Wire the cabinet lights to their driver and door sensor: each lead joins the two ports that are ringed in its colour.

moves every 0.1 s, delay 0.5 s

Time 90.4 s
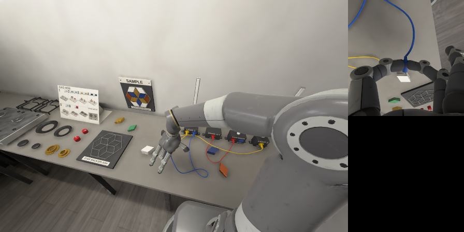C542 R492652341485599494435485425003t500484656i530595676m500511659r470597675e550530277

R557488522497514504500
R558492519497513504500
R559497515497513505500
R560503513498514505500
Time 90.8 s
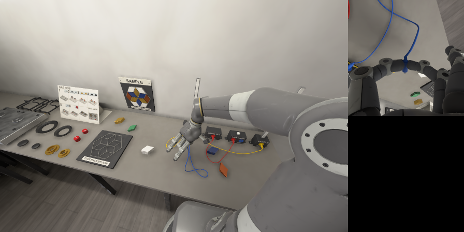C542 R517645351477597492423477441003t500484656i530595676m500511659r470596676e554529273

R560507510498514505500
R560512506499513505500
R560517503499513505500
R560518502499514505500
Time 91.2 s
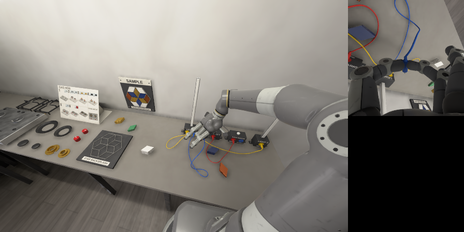C542 R542640361468594493415468459003t500484656i530595676m500511659r470596676e566532277

R559518502499514505500
R558520502500513505500
R557522502501513505500
R553528505501514505500
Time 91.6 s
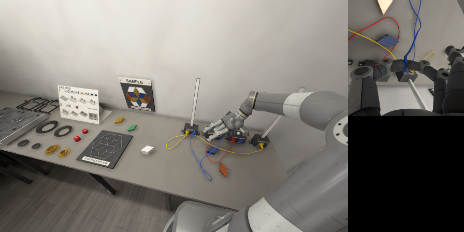C542 R569643365459591497411459479003t500484656i530595676m500511659r470596676e581538279

R548536507501514505500
R536544510501511504500
R523547512501508503500
R511541511501505501500
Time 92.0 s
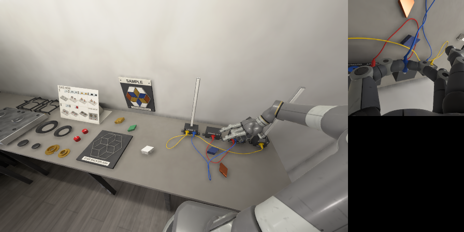C542 R596651366451587505413451498003t500484656i530595676m500511659r470596676e597548280

R503531509
R499516505
hold
hold
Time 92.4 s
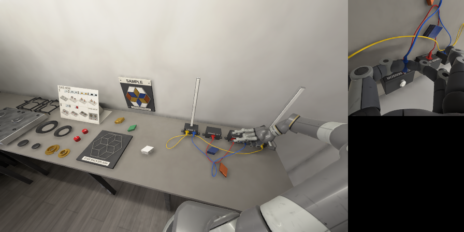C542 R616667370446582516419444514003t500484656i530595676m500511659r470596676e612563282

hold
R501500506
R502500510
R501500509
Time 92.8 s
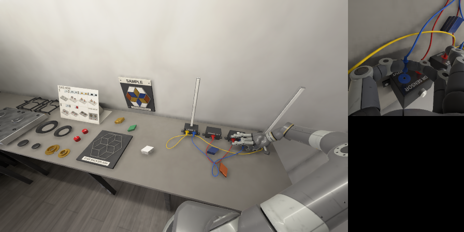C542 R620681373445581519420442518003t500484656i530595676m500511659r470596676e618572286

R501500507
R502499506
R502500507
R501500508
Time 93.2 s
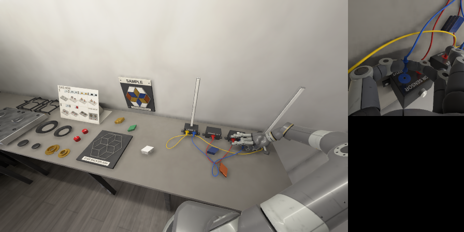C542 R620681374446582519420443517003t500484656i530595676m500511659r470596676e618572287

R502500509
R502500511
R502499511
R502499509
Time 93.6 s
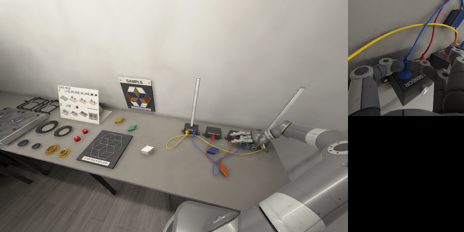C542 R620681378445582519420443517003t500484656i530595676m500511659r470597676e618574289

hold
hold
R501499503
R500500499
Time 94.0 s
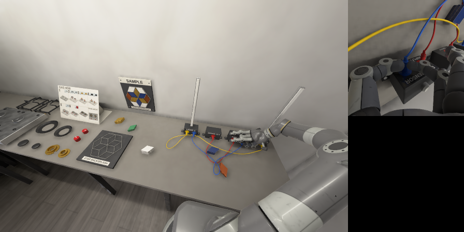C542 R621681381445582519420442517003t500485656i530595676m500511659r470597676e618576292

R499500499
hold
R499500500
hold
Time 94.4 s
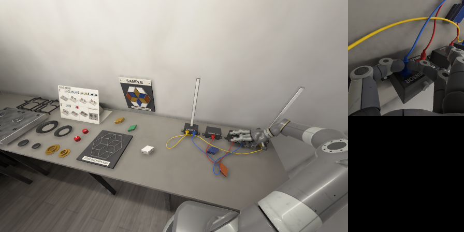C542 R621681381446582519420443518003t500485656i530595676m500511659r470597676e618576293

Rt500516490m500473481
R500500500t500506497m500489495r500499500
R500499501t500499500m500500501r500501500
Rt500498500m500501500r500501500
R500500500t500497499m500502499r500501500
R501499499t500496499m500503499r500499500
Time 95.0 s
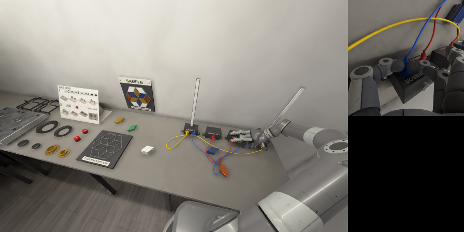C542 R621681380446582519420443518003t500484656i530595676m500511659r470597676e618575291

R502497498t500487500i500514492m500514500r500512493
R504489494t500489501i500520489m500514500r500516491
R506480489t500493502i500520488m500510501r500516490
R504467480499500496500i500517488r500513491
